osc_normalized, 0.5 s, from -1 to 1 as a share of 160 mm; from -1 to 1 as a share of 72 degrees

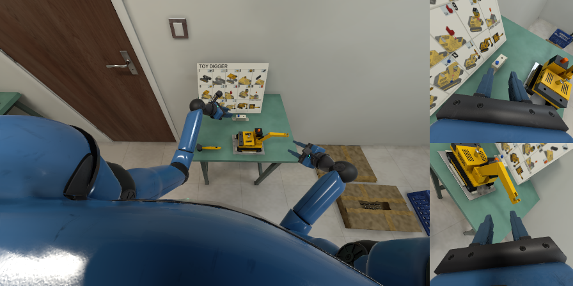R 514 -265 143, 65 46 -60, 73 -17 66, 38. L 657 96 127, 55 -59 -60, -73 -69 1, 35. Base. Camera 94 18 761, 48 13 -87, 27 -96 0

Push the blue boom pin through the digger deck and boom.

[-0.011, -0.324, -0.021, 0.304, 0.244, -0.311, 0.19, 0.240, -0.158, -0.178, -0.001, -0.003, 0.007, 0.26, 0.000, 0.000, 0.000]
